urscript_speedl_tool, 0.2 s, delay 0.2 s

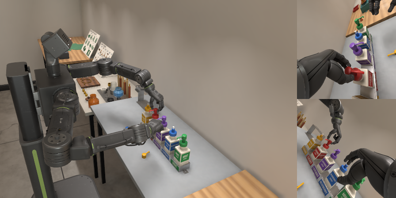R 58 626 885, 27 85 45, 45 -53 72, 45, tips 13 11 105, 20 69 105, 5 68 106, -8 34 55, -18 33 50. L 69 637 1118, 0 100 0, -91 0 42, 21, tips 13 -18 105, 20 -52 106, 6 -52 106, -8 -34 52, -18 -34 47. Base. Camera 829, 2 45 89, 100 -4 0

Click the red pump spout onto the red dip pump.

speedl(in_tool([0.000, 0.000, 0.000, 0.00, 0.00, 0.00]), a=5) # right
rq_move(112) # right
set_thumb([0.000, 0.000, 0.000]) # right
set_index([0.000, 0.000, 0.000]) # right
set_middle([0.000, 0.000, 0.000]) # right
set_ring([0.000, 0.000, 0.000]) # right
set_little([0.000, 0.000, 0.000]) # right
speedl(in_tool([0.007, 0.081, -0.100, -0.01, 0.01, -0.17]), a=5) # left
rq_move(144) # left
set_thumb([0.000, 0.034, -0.005]) # left
set_index([0.000, -0.056, -0.002]) # left
set_middle([0.000, -0.068, -0.005]) # left
set_ring([0.000, 0.000, 0.005]) # left
set_little([-0.001, 0.000, 0.006]) # left
set_base([0.000, 0.000, 0.00])
